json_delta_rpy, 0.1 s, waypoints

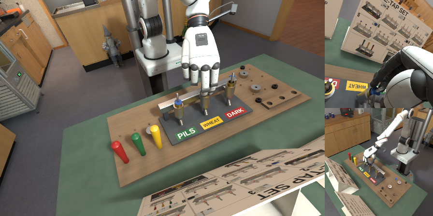R 647 -4 161, 0 0 -100, 91 -41 0, 16, tips 22 45 177, 34 82 179, 9 83 178, -14 59 84, -30 57 76. Base. Camera 1019 -261 518, -69 16 -70, 36 92 -14

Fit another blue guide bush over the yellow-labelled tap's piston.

{"arm": {"position": {"x": 1.9, "y": -1.1, "z": -0.5}, "rotation": {"roll": 0.2, "pitch": -0.2, "yaw": -0.7}, "grip": 0.01, "thumb": {"thumb_x": 0.7, "thumb_y": 8.0, "thumb_z": -1.9}, "index": {"index_x": -1.1, "index_y": -5.2, "index_z": -1.6}, "middle": {"middle_x": -0.1, "middle_y": -3.5, "middle_z": -1.3}, "ring": {"ring_x": -0.1, "ring_y": 0.2, "ring_z": -0.4}, "little": {"little_x": 0.6, "little_y": 0.0, "little_z": 0.0}}, "base": {"forward": 0.0, "left": 0.8, "turn_left": 0.0}}
